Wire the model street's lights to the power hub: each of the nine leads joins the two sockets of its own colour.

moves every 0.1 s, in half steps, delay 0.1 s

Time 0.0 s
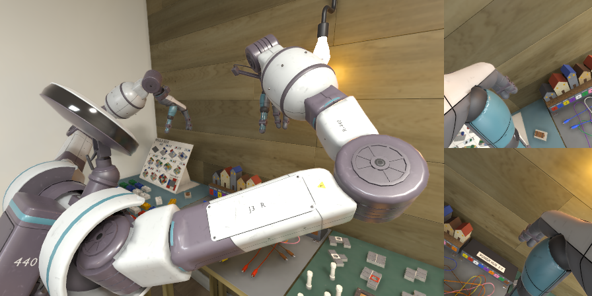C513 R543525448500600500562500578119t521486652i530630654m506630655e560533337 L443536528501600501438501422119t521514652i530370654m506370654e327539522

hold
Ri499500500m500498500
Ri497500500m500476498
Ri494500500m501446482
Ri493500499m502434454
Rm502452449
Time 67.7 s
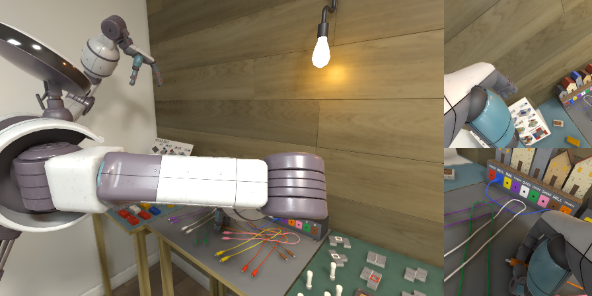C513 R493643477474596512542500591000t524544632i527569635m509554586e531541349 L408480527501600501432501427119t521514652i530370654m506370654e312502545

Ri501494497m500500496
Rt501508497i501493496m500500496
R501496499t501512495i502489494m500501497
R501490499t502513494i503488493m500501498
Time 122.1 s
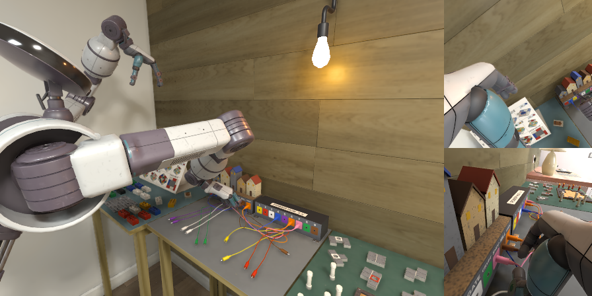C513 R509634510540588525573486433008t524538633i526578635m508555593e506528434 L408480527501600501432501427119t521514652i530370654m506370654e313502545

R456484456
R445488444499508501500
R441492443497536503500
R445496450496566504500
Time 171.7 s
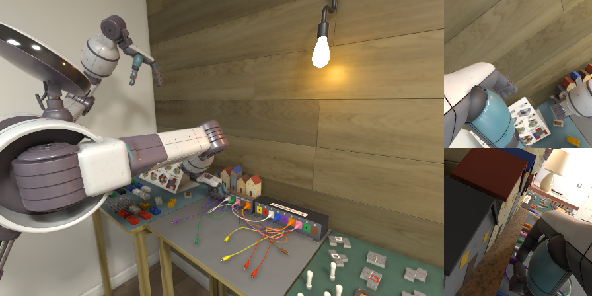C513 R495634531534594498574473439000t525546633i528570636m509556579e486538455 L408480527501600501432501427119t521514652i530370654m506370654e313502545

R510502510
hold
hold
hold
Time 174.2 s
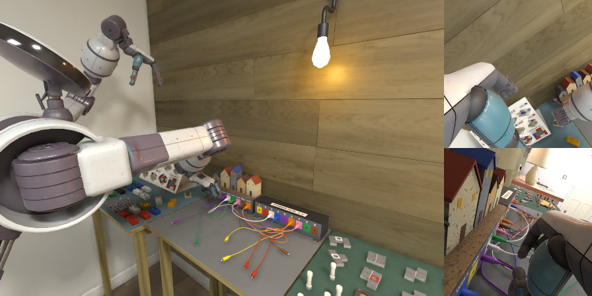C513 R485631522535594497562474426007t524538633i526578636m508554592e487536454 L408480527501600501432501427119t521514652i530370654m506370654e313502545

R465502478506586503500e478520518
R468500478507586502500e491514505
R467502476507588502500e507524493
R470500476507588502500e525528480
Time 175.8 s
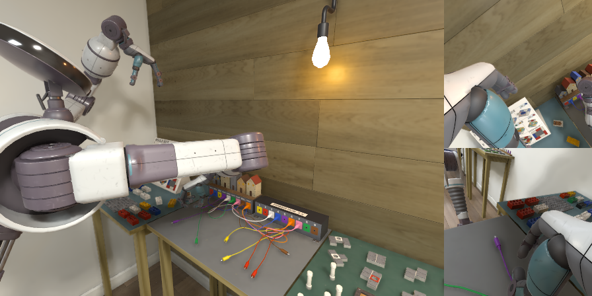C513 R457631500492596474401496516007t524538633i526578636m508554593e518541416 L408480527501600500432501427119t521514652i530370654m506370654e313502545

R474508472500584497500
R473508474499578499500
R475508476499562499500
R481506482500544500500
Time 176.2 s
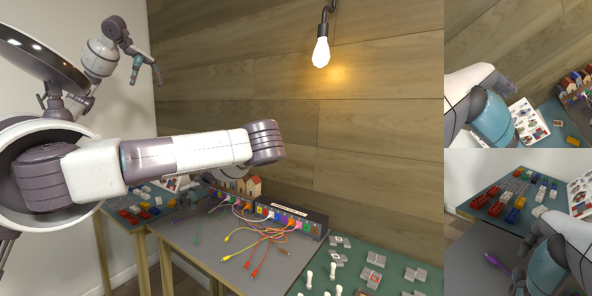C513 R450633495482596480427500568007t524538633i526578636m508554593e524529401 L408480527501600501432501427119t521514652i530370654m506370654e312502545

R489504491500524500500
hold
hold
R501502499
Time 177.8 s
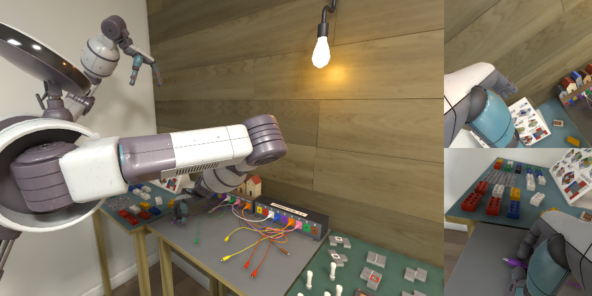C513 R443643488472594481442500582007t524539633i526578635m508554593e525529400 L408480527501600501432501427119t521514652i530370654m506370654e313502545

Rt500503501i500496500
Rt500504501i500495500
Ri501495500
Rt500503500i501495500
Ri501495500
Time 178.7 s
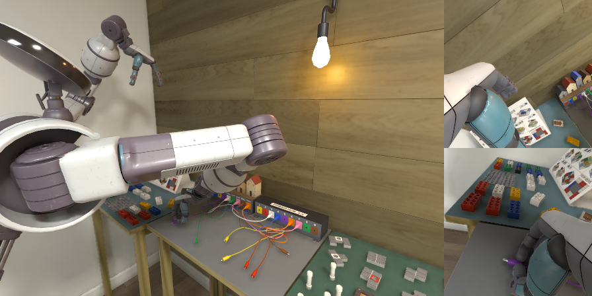C513 R443642488472594481442500582000t524543633i527570636m508554593e525529400 L408480527501600501432501427119t521514652i530370654m506370654e313502545

Rt500505498i501494497
Rt500506498i501494497m500500496
Rt500506498m500500496
Rm500500496
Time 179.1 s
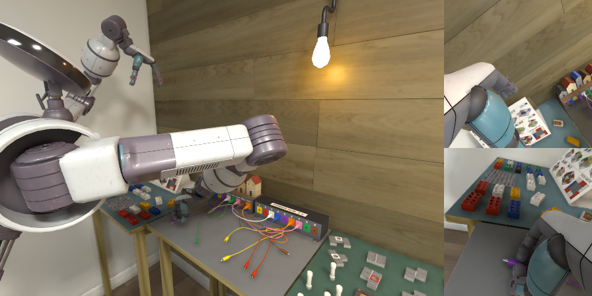C513 R443643488472594481442500582000t525544632i527569635m509553589e525529400 L408480527501600501432501427119t521514652i530370654m506370654e313502545

Rm500500496
Rm500500496
R500500500t501510496i502491495m500500496
R500494500t501513494i502488493m500501497
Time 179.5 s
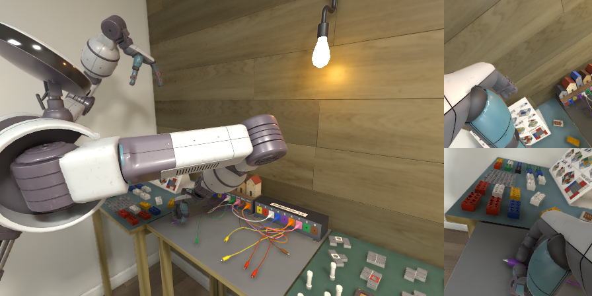C513 R443643488472594481442500582000t525544632i527569635m509554584e525529400 L408480527501600501432501427119t521514652i530370654m506370654e313502545

R500484500t502513494m500501498
R503472500t501510496i502490496m500501498
R513458499500488500500t501506498i501494498m500501498
R526444495500466500500m500501498
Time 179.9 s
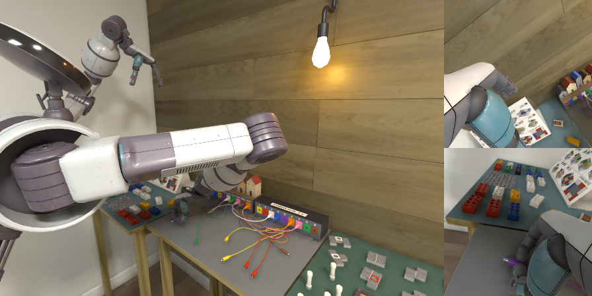C513 R443640488472594481442500582000t524544632i527569635m509555580e525527399 L408480527501600501432501427119t521514652i530370654m506370654e313502545

R547442489500444500500t501507497i501494497m500501499
R570448487501426501500t501509496i501492496
R584462485501416501500t502510495i502491495
R590478482500412500500t502511495i502490494
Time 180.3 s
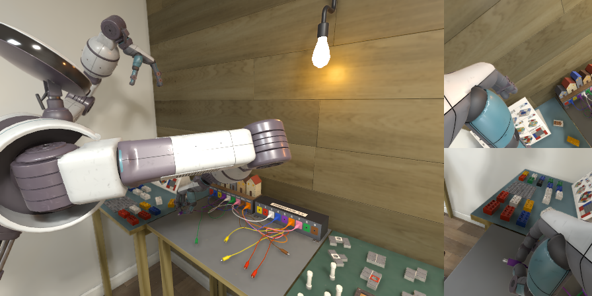C513 R452629486481595474418499557000t524544633i527569635m509556578e526532395 L408480527501600501432501427119t521514652i530370654m506370654e313502545

R593490479499412499500t502513494i502488493
R594500478499412499500t502514493i503487493
R597504478499412499500e476500563
R597506478499412499500e477492557
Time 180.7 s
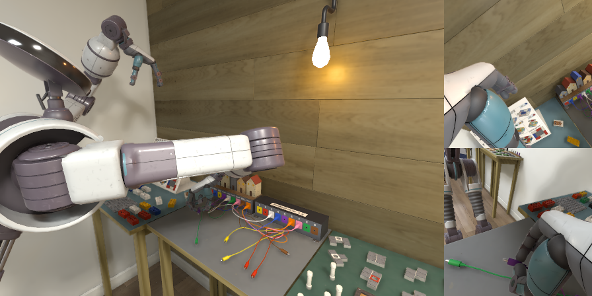C513 R472626481499595470400498500000t524544633i528569635m509556578e524536403 L408480527501600501432501427119t521514652i530370654m506370654e313502545

R596506477499412499500
R594508475499412499500
R596508474497410497500
R599508474497410497500e494480511
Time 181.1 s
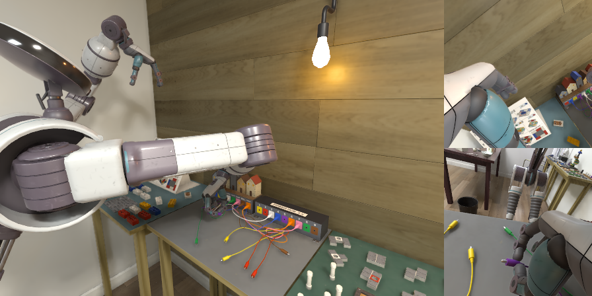C513 R492628477515596475418498442000t524544634i533567635m509556578e521535410 L408480527501600501432501427119t521514652i530370654m506370654e313502545

R599508474497412497500t504515492e499472499
R600508473499412499500e506472483
R600506473499412499500e511466468
R600508470499412499500e516466455
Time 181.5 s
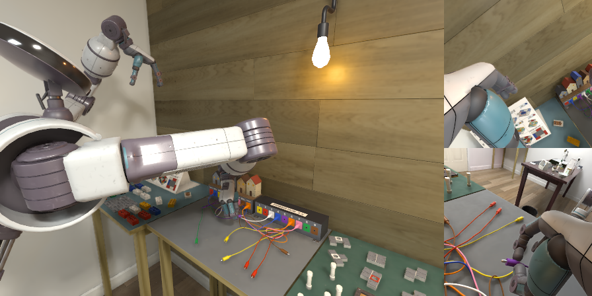C513 R513629472526596489467498406000t524544634i533567635m509556578e521530409 L408480527501600501432501427119t521514652i530370654m506370654e312501545

R602504471499412499500e518460443
R600508470499412499500
R600506473500414497500t505515491i497488492
R594508472499418499500e528502392
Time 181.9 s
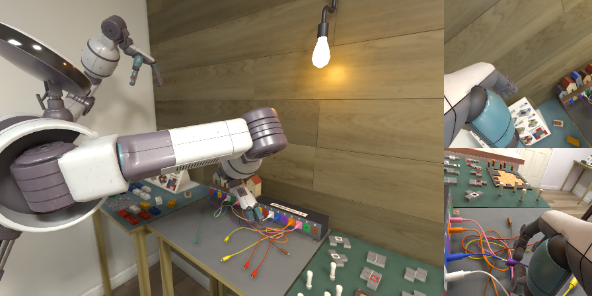C513 R536631466527596507535497406000t524544634i534567635m509556578e526522393 L408480527501600501432501427119t521514652i530370654m506370654e312502545

R583506475499430499500e528530384
R569506480500448497500e522540395
R546504488502468496500i493488493e513528428
R520502495
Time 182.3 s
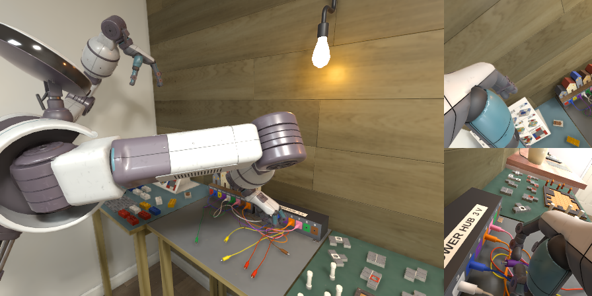C513 R550632462522596516569496428000t524544634i537566634m509556578e530526376 L408480527501600501432501427119t521514652i530370654m506370654e313502545

R504500502501494499500t506515491
Rt505512494i495491495
Rt503507496i494496497
hold
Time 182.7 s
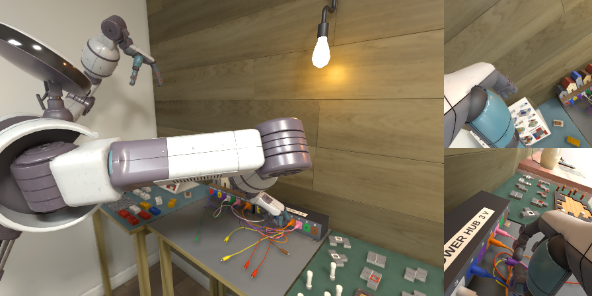C513 R553632462521596518574496433000t525544634i533567635m509556578e531528372 L408480527501600501432501427119t521514652i530370654m506370654e313502545

Ri499495497
Ri500495498
hold
hold
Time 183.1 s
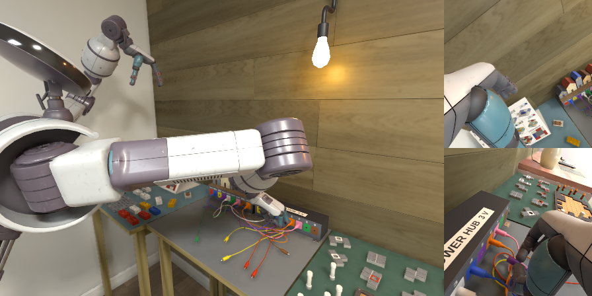C513 R553632462521596518574496433000t526544633i527569636m509556578e531528372 L408480527501600501432501427119t521514652i530370654m506370654e313502545

hold
hold
hold
hold
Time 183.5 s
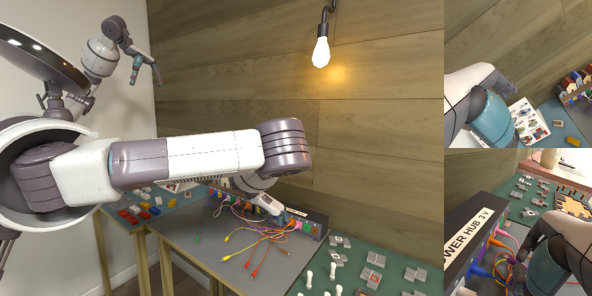C513 R553632462522596518574496433000t527544633i527569636m509556578e531528372 L408480527501600501432501427119t521514652i530370654m506370654e313502545

R511502515491498508500
R522504529482496516500
R528504536477494519500t500507496i501494496
R527506532477494519500t500507497i501495497
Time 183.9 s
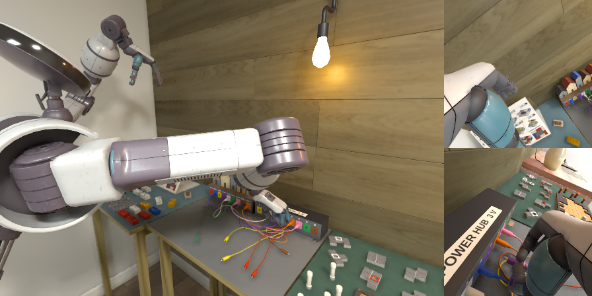C513 R555633465514598511576496435000t527544633i527569636m509556578e530528376 L408480527501600501432501427119t521514652i530370654m506370654e313502545

R518504522
R507500507496500504500t500507496i501494497
hold
Rt501506497
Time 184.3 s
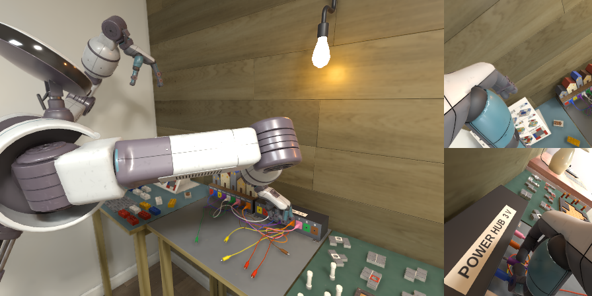C513 R558634468507600502577496436000t526544633i527569636m509556578e529528383 L408480527501600501432501427119t521514652i530370654m506370654e313502545

hold
hold
hold
hold
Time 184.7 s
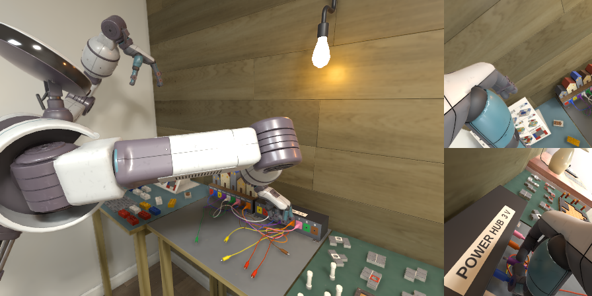C513 R558634468507600502577496436000t526544633i527569636m509556578e529528383 L408480527501600501432501427119t521514652i530370654m506370654e313502545

hold
hold
hold
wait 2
R503500500506500495500
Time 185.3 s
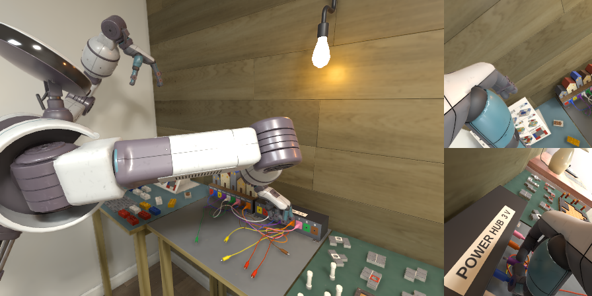C513 R558634468507600502577496436000t526544633i527569636m509556578e529528383 L408480527501600501432501427119t521514652i530370654m506370654e313502545

R506498497510500490500
R506498497509500492500
R507500502
R505502506
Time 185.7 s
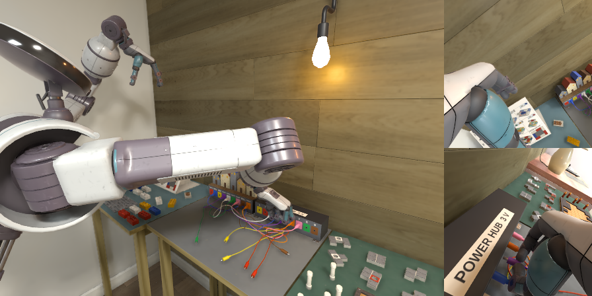C513 R559633468512599507577495436000t526544633i527569636m509556578e529528381 L408480527501600501432501427119t521514652i530370654m506370654e313502545

R504502507
R504500507t500506497
hold
Rt500507496
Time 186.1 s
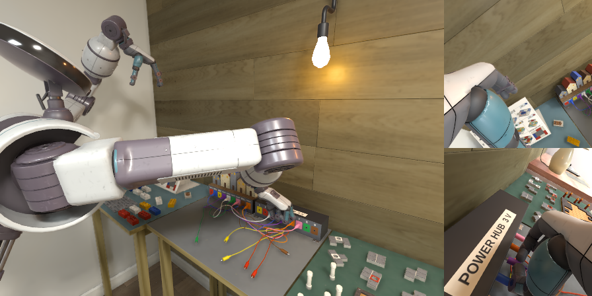C513 R560634469512599507577495436000t526544633i527569636m509556578e529529382 L408480527501600501432501427119t521514652i530370654m506370654e313502545

Rt500509496i501492496
Rt500506497i501494497
R501500501t500507497
Rt501509495i502492495
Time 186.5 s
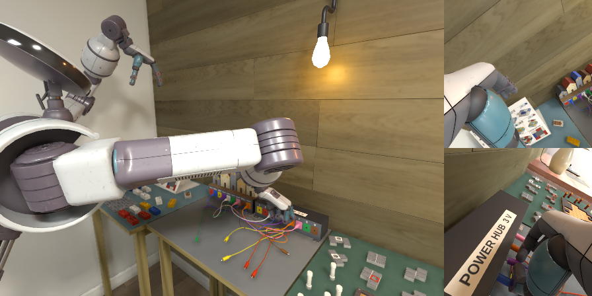C513 R560634469512599507577495436000t525544633i527569636m509556578e529529382 L408480527501600501432501427119t521514652i530370654m506370654e313502545

R504500504504500499500t501511495i502490495
R505502506507500496500t501512494i502489494
R507502507507500493500t501513493i502488493
R508504509507500493500t502514493i503487493
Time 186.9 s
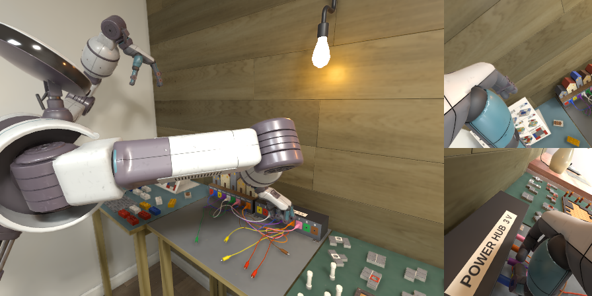C513 R561633470514598510577496436000t524544633i527569636m509556578e529529381 L408480527501600501432501427119t521514652i530370654m506370654e313502545

R510504510507498493500
R508504509509498495500
R505504509
Rt505513493i500486491
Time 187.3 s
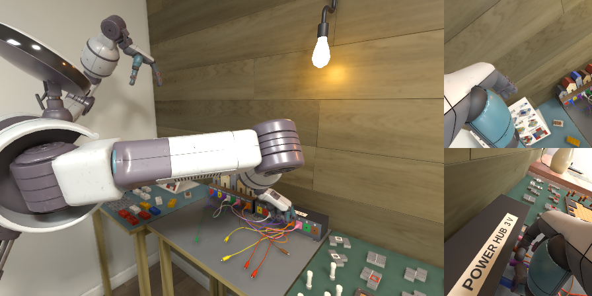C513 R562634471518597516577496436000t523545633i530570636m509556578e530530380 L408480527501600501432501427119t521514652i530370654m506370654e313502545

R503504506500500500500
hold
hold
R503500506t504512494i496486491
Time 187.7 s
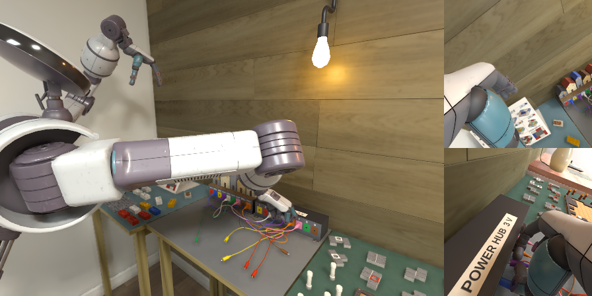C513 R562634470519597516576496435000t523545633i534569637m509556578e530530380 L408480526501600501432501427119t521514652i530370654m506370654e313502545

R501498501t502506497i497492495
R501500499t500499500i501500500
Ri502501500
R497502497501500499500t500499500
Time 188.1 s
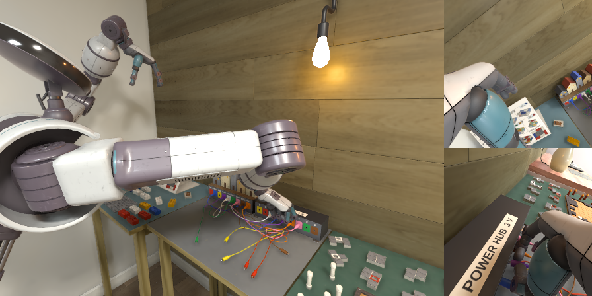C513 R562634471519597516577496436000t523545633i532569636m509556578e530530379 L408480527501600501432501427119t521514652i530370654m506370654e312502545

R492502494506502495500t500499500i501502500e500496497
R488506490507504490500i500503500m500499502
R485506487509504489500i498503500m500499506
R482506487512504489500t501500500i497501499m500498509
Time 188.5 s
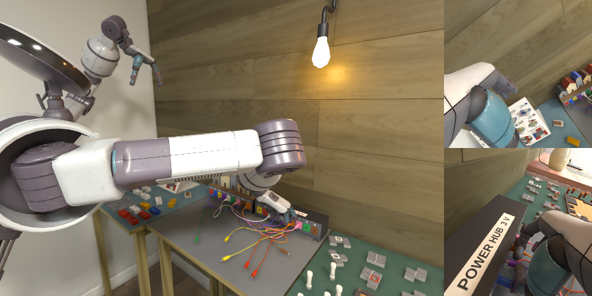C513 R561634470522596519576496435000t523544633i534571636m509556579e530529378 L408480527501600501432501427119t521514652i530370654m506370654e313502545

R483506488510504490500i497501500m500500507
R490504493506502495500t501501500i497500500m500500505
Ri497500500m500500504
Rm500500504
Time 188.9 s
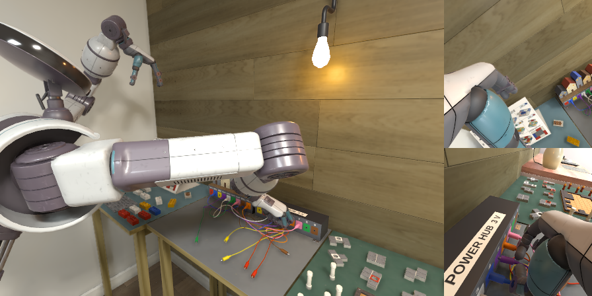C513 R558635467529593525574495432000t524544633i530573636m509554588e530530376 L408480527501600501432501427119t521514652i530370654m506370654e313502545

Ri498500499m500500503
Rt500501500i499498499m500500502
Rt500504500i500495500
hold
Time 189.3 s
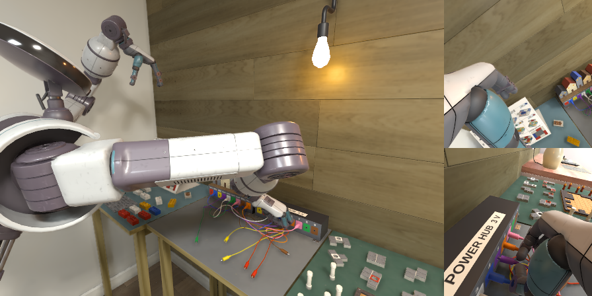C513 R558635467529593525574495433000t524545633i527572635m509554592e530530375 L408480527501600501432501427119t521514652i530370654m506370654e313502545

R500502500t500504500i500495500
Rt500503500i500495499
Rt500499500i500498500
Rt501505498i501495497m500500499
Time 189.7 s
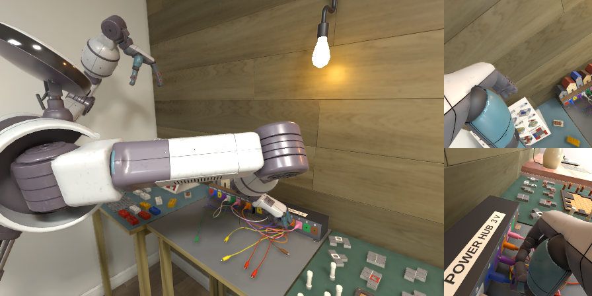C513 R558635467529593525574495432000t524548633i527567636m509554592e530531375 L408480527501600501432501427119t521514652i530370654m506370654e313502545

R501498501t501510495i502490494m500500496
R503496503t502515492i503486491
R504496504m500500496
R507498507m500500496
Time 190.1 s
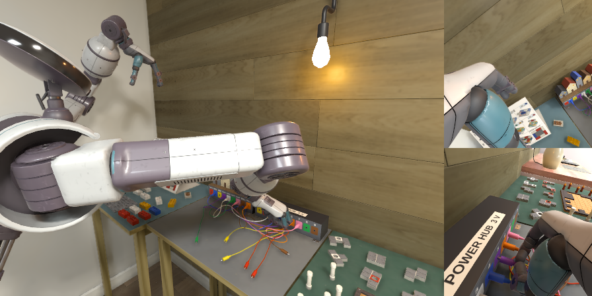C513 R558635467529593525574495432000t524548633i527567636m509554589e530530375 L408480527501600501432501427119t521514652i530370654m506370654e313502545

R508500512m500500496
R509500513t503515492m500500496
R509500513
R509498513i503485491m500500496
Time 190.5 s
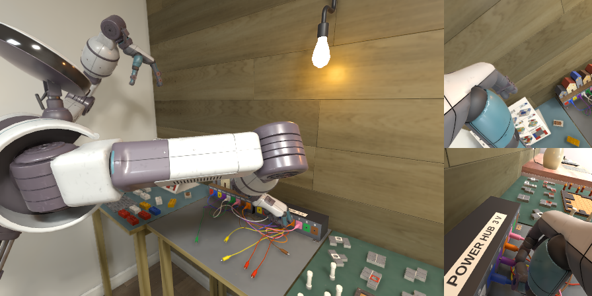C513 R559635468529593524574495432000t522548633i528567636m509554584e530531376 L408480527501600501432501427119t521514652i530370654m506370654e313502545

R509498513
R509500513
Rm500501498
hold
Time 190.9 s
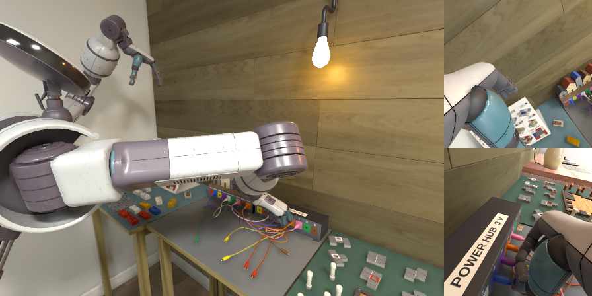C513 R559634469529593524574495432000t522548634i527567636m509554581e530530377 L408480527501600501432501427119t521514652i530370654m506370654e313502545

R505502509
R504502504t503510494i502490493m500500503
R501500499t502500498i500501497m500499508
Rt502493500i499508499m500498510
R501498499t502492501i499509500m500499509
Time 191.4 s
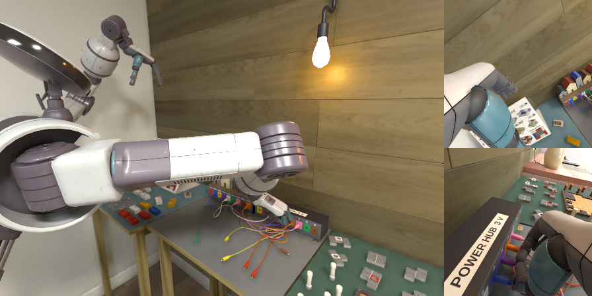C513 R560634469529593525574495433000t524547632i527569634m509554587e530530376 L408480527501600501432501427119t521514652i530370654m506370654e312502545

R499494499t501493501i499508501m500499504
R496490496t500497500i500503500m499501504
R493492495
R493496495m500501502
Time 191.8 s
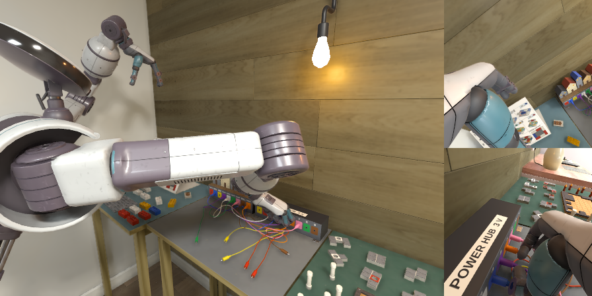C513 R559633468529593525574495433004t524540633i527576635m508553592e530530376 L408480527501600501432501427119t521514652i530370654m506370654e312502545

hold
hold
R501500499t500501500
hold
hold
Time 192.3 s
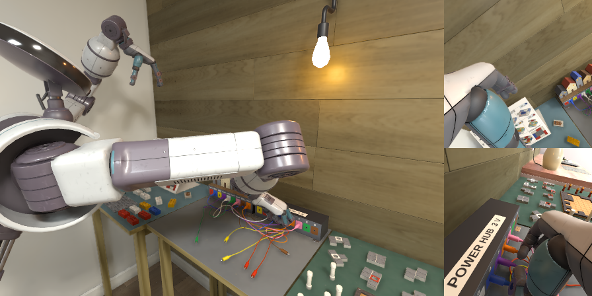C513 R559633468529593525574495432004t524540633i527576635m509554593e530530375 L408480527501600501432501427119t521514652i530370654m506370654e313502545

hold
R496496496t500497500i499502500
R489490491
R479484484
R467484482500504500500
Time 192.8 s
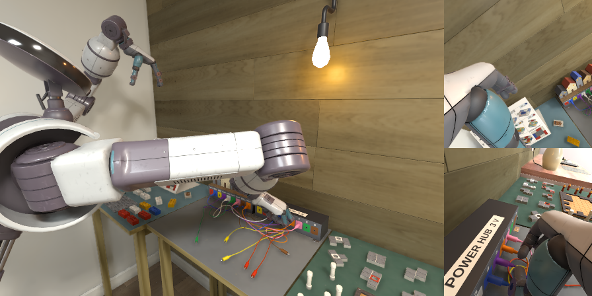C513 R558632467529593525574495432006t524539633i526578635m509554593e531529374 L408480527501600501432501427119t521514652i530370654m506370654e313502545

R443488485500522500500e498496521
R421494491499544501500e494506558
R405500501498566504500e488522587
R399504503498580507500e484530597
